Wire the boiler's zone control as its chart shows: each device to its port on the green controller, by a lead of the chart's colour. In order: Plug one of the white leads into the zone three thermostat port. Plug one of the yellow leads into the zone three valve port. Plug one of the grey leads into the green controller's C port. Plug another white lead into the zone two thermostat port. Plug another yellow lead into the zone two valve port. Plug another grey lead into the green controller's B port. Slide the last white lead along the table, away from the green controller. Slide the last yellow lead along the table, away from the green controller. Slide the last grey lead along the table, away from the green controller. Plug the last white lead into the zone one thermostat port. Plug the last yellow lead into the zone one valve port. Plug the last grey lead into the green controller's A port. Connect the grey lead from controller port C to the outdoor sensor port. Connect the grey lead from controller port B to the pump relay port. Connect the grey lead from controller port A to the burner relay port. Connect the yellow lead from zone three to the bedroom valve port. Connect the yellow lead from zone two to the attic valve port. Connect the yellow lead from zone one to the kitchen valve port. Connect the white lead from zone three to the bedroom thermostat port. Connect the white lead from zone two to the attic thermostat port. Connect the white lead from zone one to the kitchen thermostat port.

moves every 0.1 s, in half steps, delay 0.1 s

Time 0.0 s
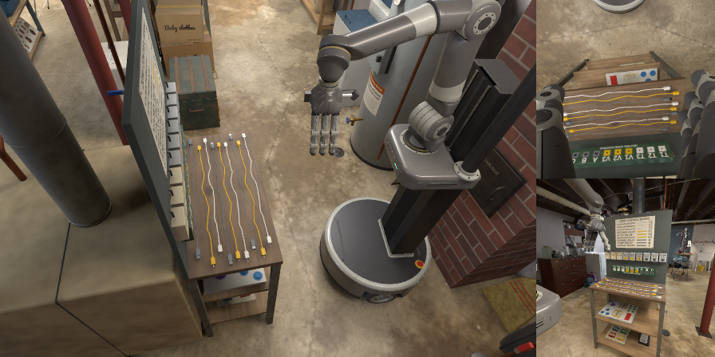C551 R552689458500600500505500400152t500408676i530590678m500590678r470590678e646600481

hold
Ri500503499r500503499
Ri500513494r500513494
Ri500520490r500520490
Ri500527483r500527483
Ri500521485r500521485
Ri500514489r500514489
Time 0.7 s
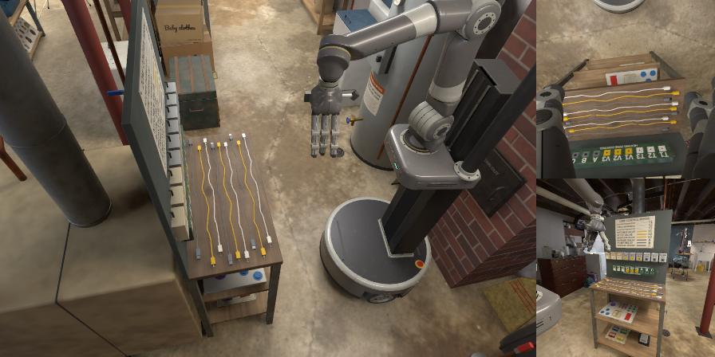C551 R551689458500600500505500400152t500407676i530615665m500590678r470615665e646600481

Ri500507494r500507494
hold
Rt500501500m500499500
R502500501t500509500m500491500
R508500500t500512500m500488500
R508500500t500511499m500489499
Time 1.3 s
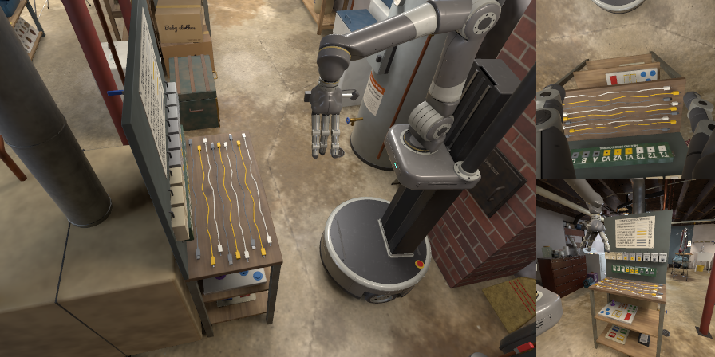C551 R552689458500600500505500400152t500410676i530625657m500587679r470625657e646600481

Rt500509499m500490499
Rt500507500m500489500
Rt500507500m500488500
Rt500507500m500488500
Rt500507500m500488500 B501500505
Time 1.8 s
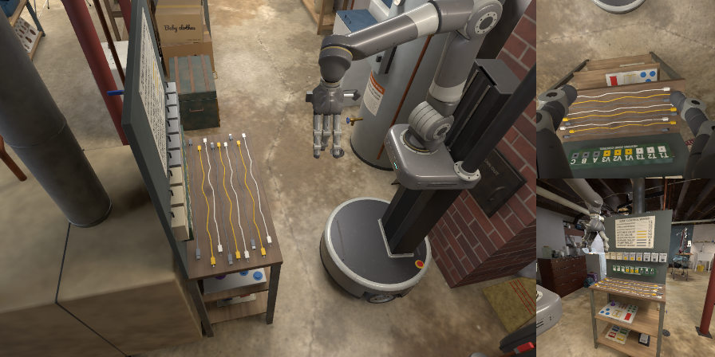C551 R553689458500600500505500400119t500425676i530625657m500568678r470625657e647600481

Rt500508500m500488500 B506500518
Rt500508499m500488500 B512500535
Rt500509500m500488500 B517501550
R499500498t500509500m500488500 B519501559
R501500498t500510500m500488500 B519501560
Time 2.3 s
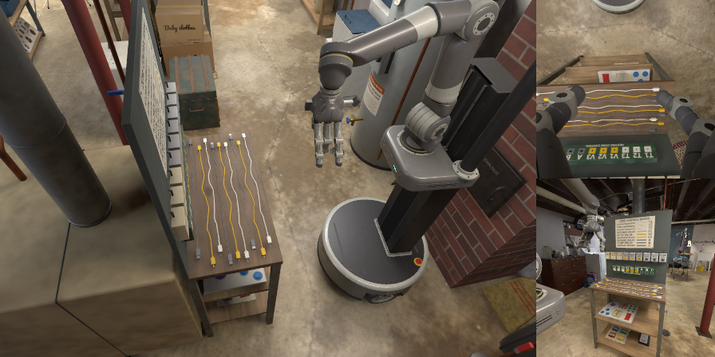C551 R551689446500600500515500401090t500436676i530625657m500549678r470625657e643600478

Rt500510500m500488500 B518501555
Rt500510500m500488500 B515501544
Rt500510500m500488500 B509500527
Rt500511500m500488500
R501498504t500512500m500495500
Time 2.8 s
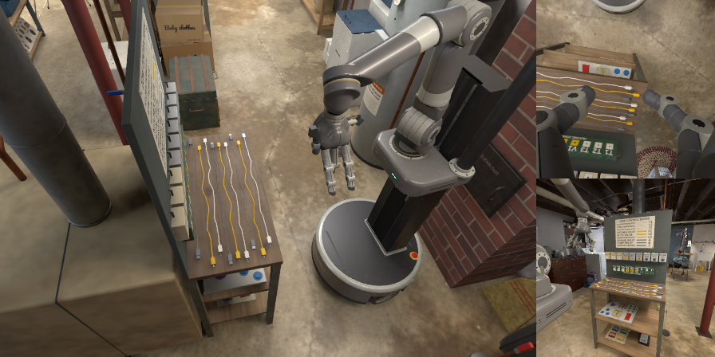C551 R552689423500600501533500405058t500449676i530625657m500531678r470625657e636600472

Rt500512500m500495500
Rt500512500
R500500500t500513500
Rt500513500
Rt500504499i500499501m500493498r500499501
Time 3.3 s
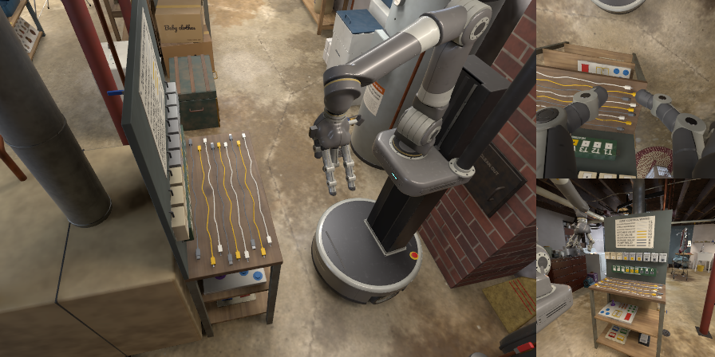C551 R552689423500600500533500406033t500466676i530625657m500523678r470625657e636600472

Rt500501500i500501500m500499500r500501500
Rt500503500m500501500
hold
R500498500i500499501r500499501
R500488500e500488500
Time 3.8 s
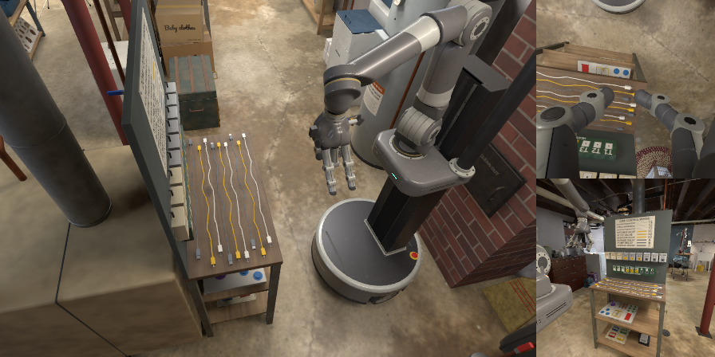C551 R552689424500600500533500405025t500474676i530625657m500522678r470625657e636600472

R500470500e500470500
R500456500e500460500
R500450500e501460502
R500454500e501460502
R501458502e500460500
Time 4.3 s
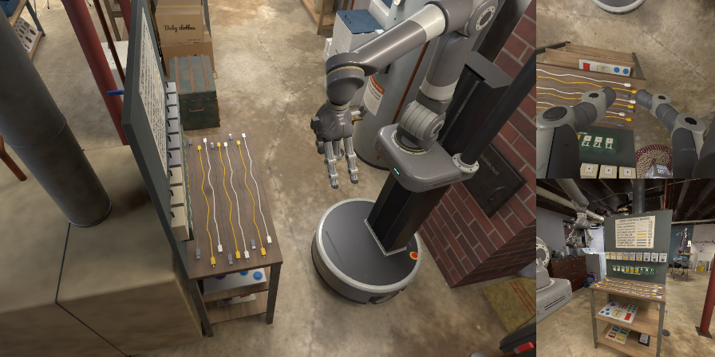C551 R552680423500600500533500406024t500475676i530624657m500522678r470624657e636593472

R500464500e499460498
R500476500e497462497
R500490500
hold
hold
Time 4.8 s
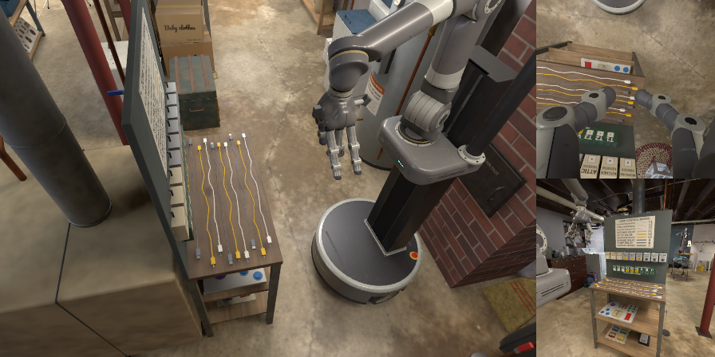C551 R552672424500600500533500405024t500475676i530624657m500522678r470624657e636583472

hold
hold
R500500500
R498502501
R494504502501500502500
R488508503501502504500
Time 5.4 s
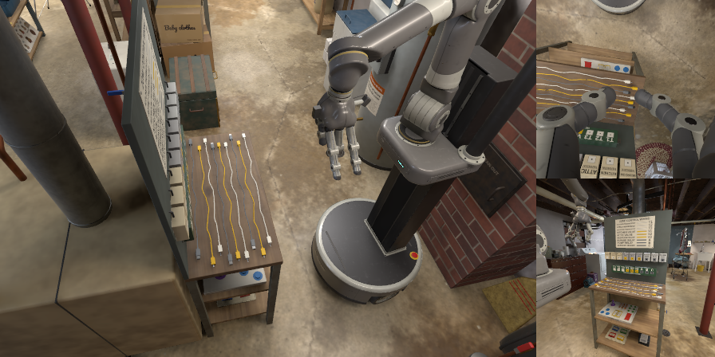C551 R551672424500600500533500406024t500475676i530624657m500522678r470624657e636583472

R483512505503502503500
R475516507504502505500
R469518509504504507500
R466522512504504507500
R461526511505504509500
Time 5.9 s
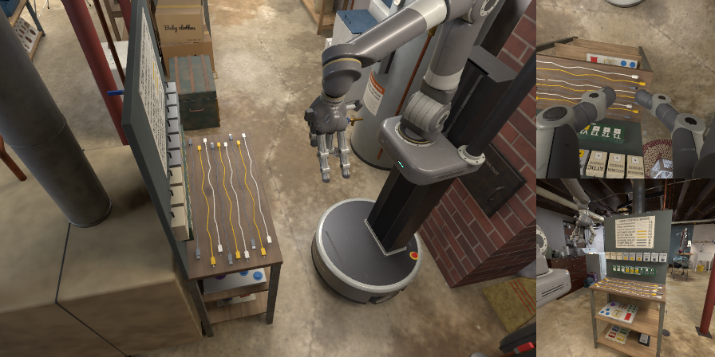C551 R545676425495600503530505405024t500475676i530624657m500522678r470624657e633584470

R456528512505502511500
R452532515506504513500
R448534516506504515500
R445536517506504515500e479506475
R441538518507502517500e477508471
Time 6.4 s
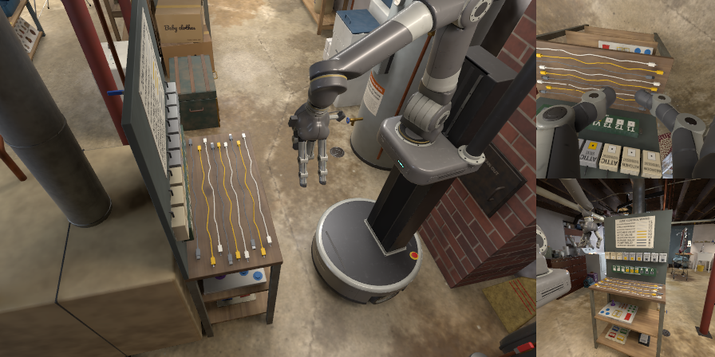C551 R531685430485598509526513404024t500475676i530624657m500522678r470624657e626585465

R438540517507502519500e476510473
R437540519507502519500e476512471
R435540520508500521500e475514470
R433540519506500521500e475514470
R433540519506500523500e474516466
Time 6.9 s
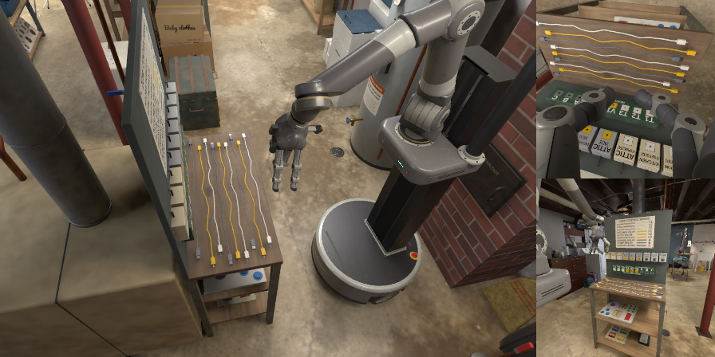C551 R513697435469594517521524405024t500475676i530624657m500522678r470624657e619589457

R434538518506496523500e475518463
R436536516506494523500e477522463
R435534514504494524500e476524459
R437534511504492524500
R440534506504490524500
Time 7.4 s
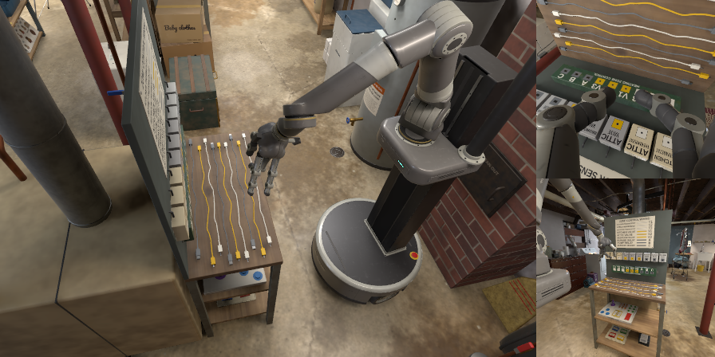C551 R494707440451584521518533407024t500475676i530624657m500522678r470624657e610595446

R441530504504488524500
R443526503504484522500
R447522504503482520500
R449520504503482520500
R453516503503478518500
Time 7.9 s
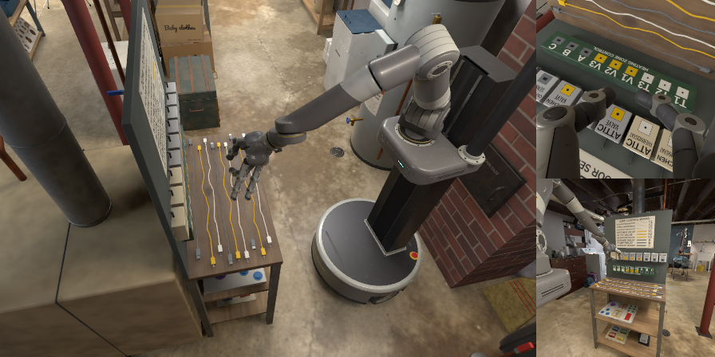C551 R478715441433573516523541411024t500475676i530624657m500522678r470624657e603603435

R457514503502476516500
R462512506504476513500e484542457
R469514502505474511500e485544454
R478516496504474507500e486544458
R484516496504474505500e487546460
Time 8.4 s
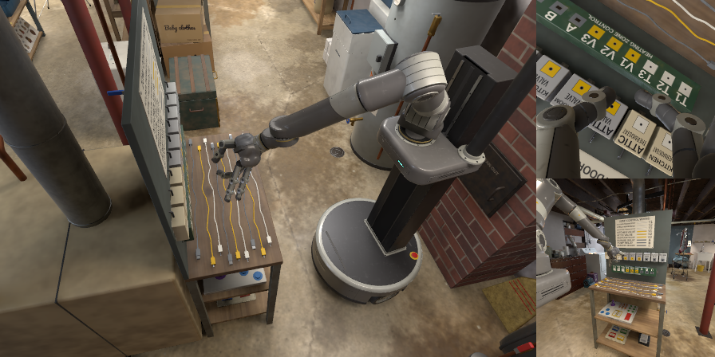C551 R467719442423564502537547420024t500475676i530624657m500522678r470624657e598614424

R491518496502472501500e488546464
R498520494504472499500e487546466
R504520491503474497500e489546468
R505518486503474495500e490546470
R504514478502472493500e489546474
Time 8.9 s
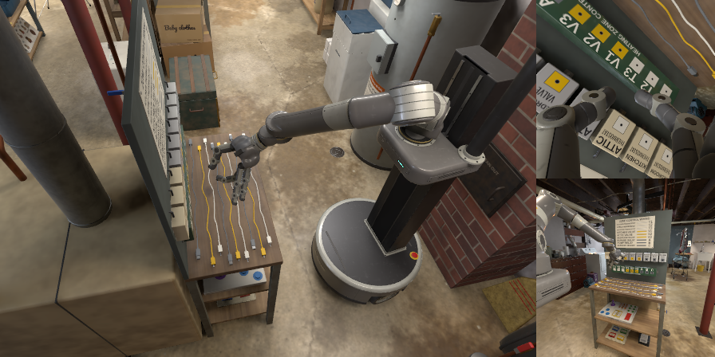C551 R466724439426565485556549433024t500475676i530624657m500522678r470625657e594626415

R504510470502472493500e489544476
R501508460500472494500e490544478
R501506452500472492500e490546478
R504504447502472491500e492546479
R508506448503472489500e493546481
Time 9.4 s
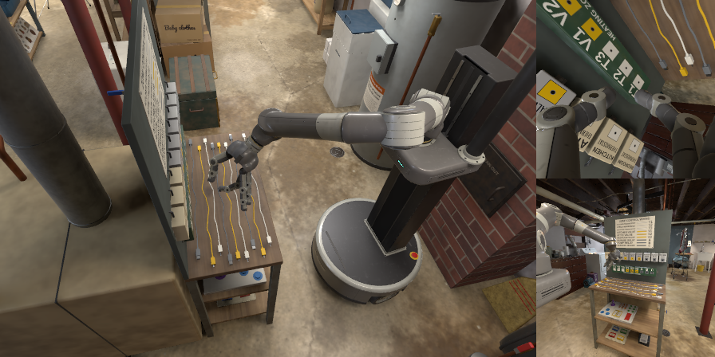C551 R468727428437571468575545452024t500475676i530624657m500522678r470625657e592639408

R513510451503474489500e492542486
R516512454505474488500e492540488
R519514457506476486500e494540487
R523516463506478486500e495538489
R526518468508478485500e495536491
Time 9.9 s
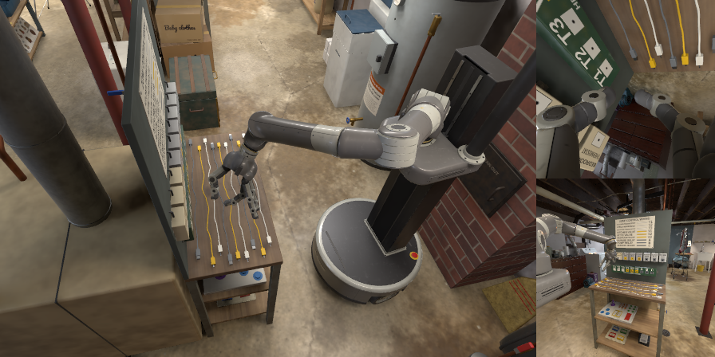C551 R473730415456580459590536474024t500475676i530625657m500522678r470625657e590651403

R528518474508480485500e496534493
R529518477508482485500e498532492
R529518484511484487500e498530492
R527516486511484487500e498528494
R526516489509486487500e497526497
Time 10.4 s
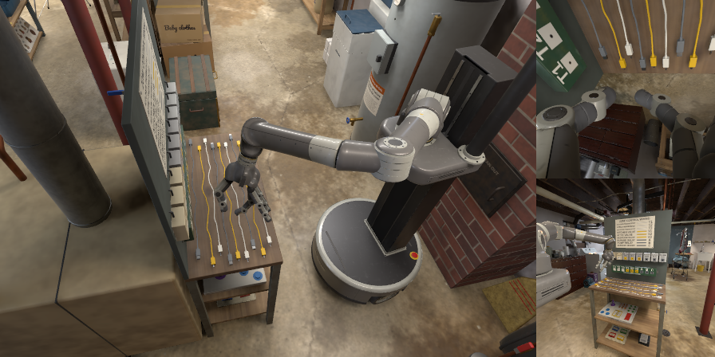C551 R481736408475589461597525494024t500475676i530625657m500522678r470625657e590660400

R521516492508488490500e499524496
R519512495508490490500e498518499
R518510497508492492500e499514498
R514508498506494492500e501514498
R512508499505494495500
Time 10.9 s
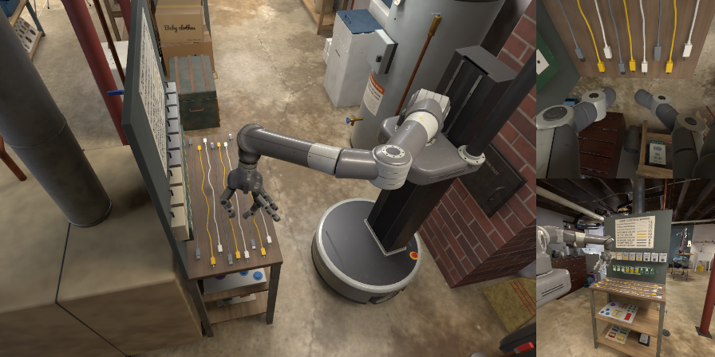C551 R487739407487593467599516505024t500475676i530625657m500522678r470625657e590667399

R510506499505496495500
R506502500
hold
hold
R500500500
hold
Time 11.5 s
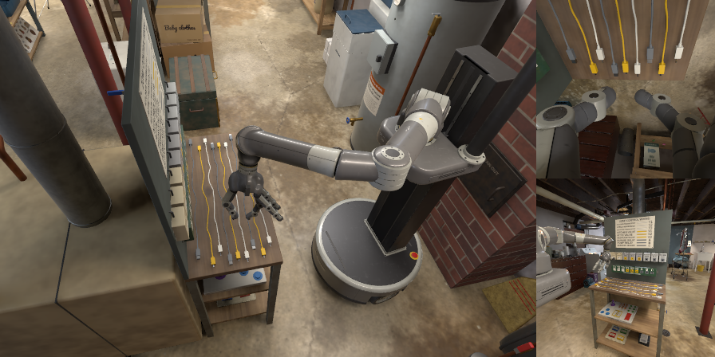C551 R489740407490594469599513507024t500475676i530625657m500522678r470625657e590668399

hold
R506506500499498498500
R513516503498496499500
R524530504493494496500
R535542505490490492500e498512501
R541552507487488491500
R550562507487486491500
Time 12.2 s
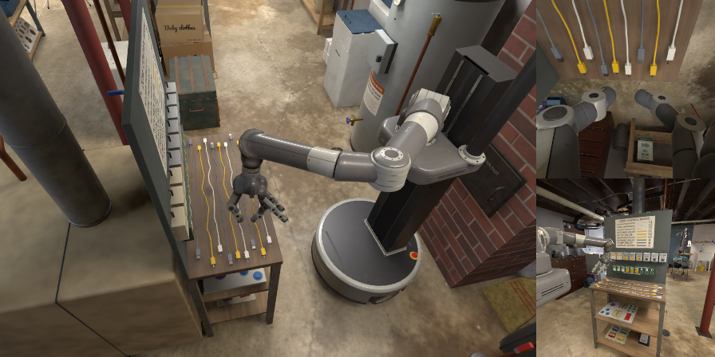C551 R494747407495593464599510512024t500475676i530625657m500522678r470625657e590669398

R554566508485486490500
R556566507485486490500
R547558506487488491500e486522508
R537546506489490491500e489520507
R526532505494492493500
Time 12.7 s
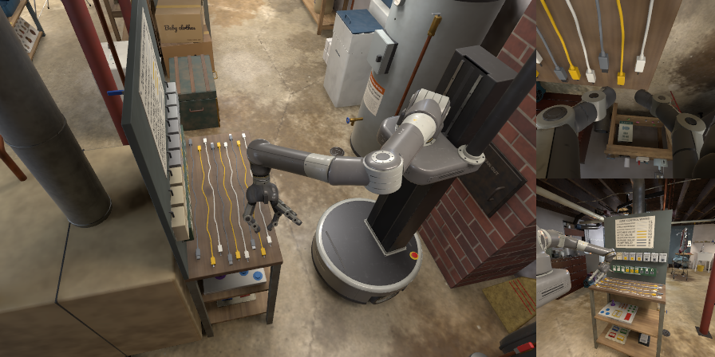C551 R509764408508587452597504523024t500475676i530624657m500522678r470625657e588674400

R516520504497496497500
R508508500498498499500
hold
hold
hold
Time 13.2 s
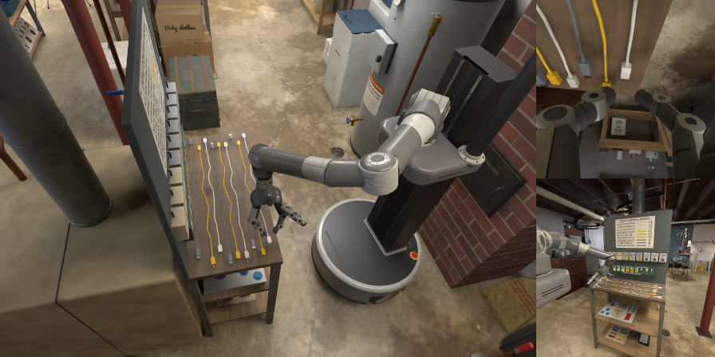C551 R513769409513585449596502527024t500475676i530625657m500522678r470625657e586676401

R500514500
R501528502
R501538502499500498500
R498540501
R498534501502502499500
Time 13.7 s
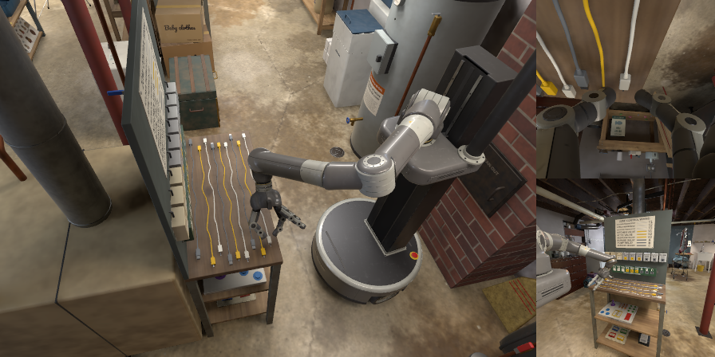C551 R513775409514585449596501527024t500475676i530625657m500522678r470625657e585679401

R500522500t500505500m500496500
hold
Rt500505500m500496500
R502504499500500500500t500506500m500495500
hold
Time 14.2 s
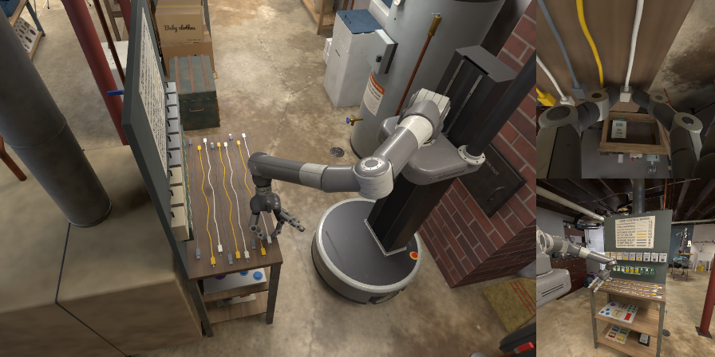C551 R513779409513585449596501527016t500479676i530625657m500518678r470625657e584682402

Rt500506499m500495500
R502504501t500502499m500498499
Rt500503499i500498502m500497499r500498502
R502502501i500497503r500497503
R502492501i500496503m500498499r500496503
R504482499
R510476497499500504500t500502499i500498502r500498502e517488487
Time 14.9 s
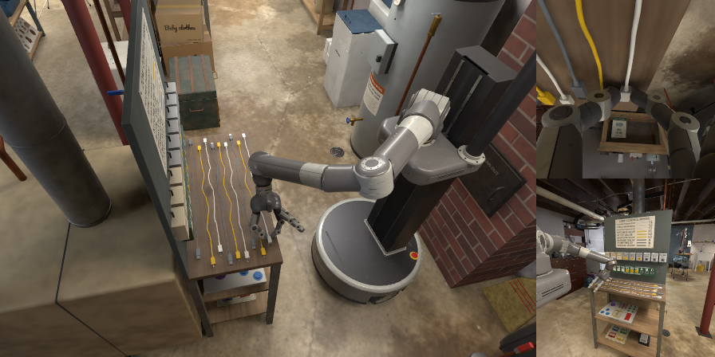C551 R513778409513585449596501527011t500481676i530620661m500516678r470620661e585682402

R519478495495500512500i500496503m500497499r500496503e534492474
R536490488492498523500
R548502485491498529500
R544514486492500525500
R531522491495500518500
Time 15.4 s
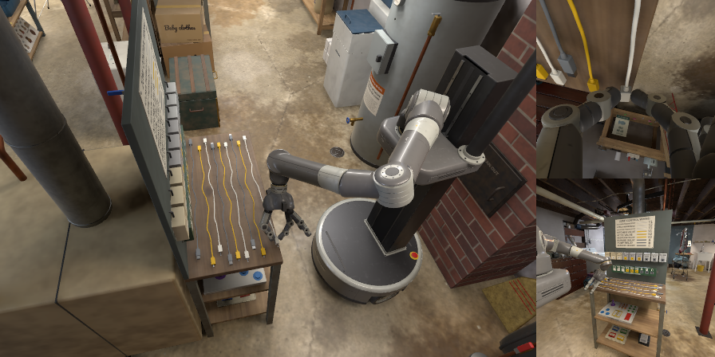C551 R522775406498583444594521527012t500482676i530616664m500516678r470616664e596680394

R514526498494498508500
R504522501490498501500
R499518504480494495500
R497516505471488491500
R495514504469488492500
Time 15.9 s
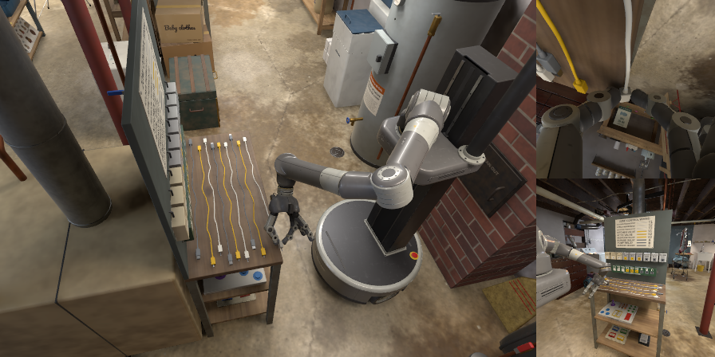C551 R525781405497575434592528527012t500482676i530616664m500517678r470616664e596682394

R495512504473490493500
R498510501484494494500
Re490512509
hold
hold
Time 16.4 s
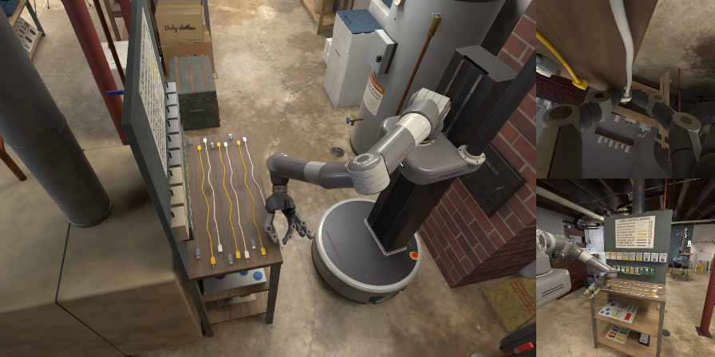C551 R524782406503563422592529527012t500482675i530616664m500517678r470616664e581681405

Rt500502499m500492497
Rt500509497i500498502m500483493r500498502
Rt500516494i500494504m500472487r500494504
R499504498t500520491i500492505m500468483r500492505
R499494498i500492505r500492505
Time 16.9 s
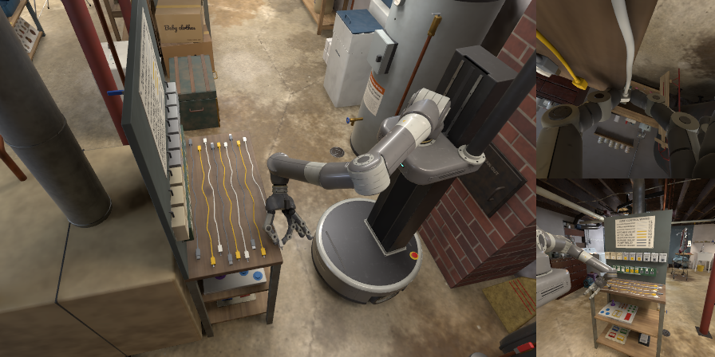C551 R524782406503563422592529527009t500482675i530612667m500515677r470612667e581682405

R499484498t500520491i500492505r500492505
R499472498t500518492i500492505m500473486r500492505
R501466498t500512495i500492505m500480491r500492505
R500456494501500498500t500508497i500492504m500486494r500492504
R499446488501502496500i500495502r500495502
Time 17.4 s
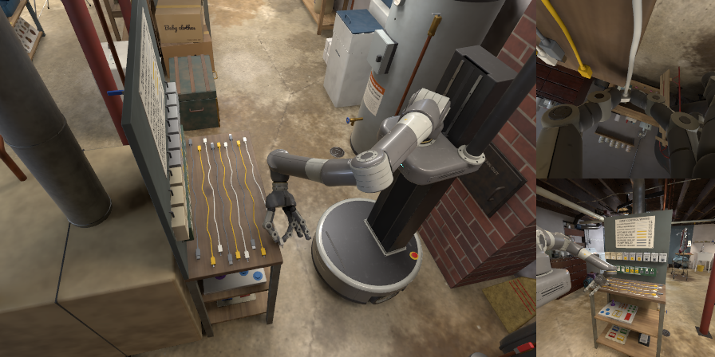C551 R524775405504563423592528527009t500482675i530600674m500515677r470600674e582677404

R499430482502504493500
R498414478502506493500t500510496i500498501m500484493r500498501e531436485
R497404474502506491500t500512496m500481492e536432486
R496400472504506491500t500514495m500478490e535430492
R496398472504506491500t500516494m500475488e536428496
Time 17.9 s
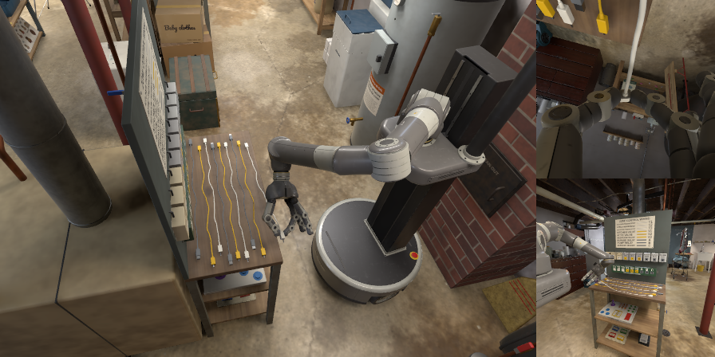C551 R524752399504565424595521523009t500482675i530595676m500515677r470595676e589661401

R499400473502506491500t500518492m500472485e534432501
R497400474502506491500t500520491m500469483e536434503
R496400472502506491500e535436507
R496398472502506491500m500469484e536438509
R497398474504506491500e534442511
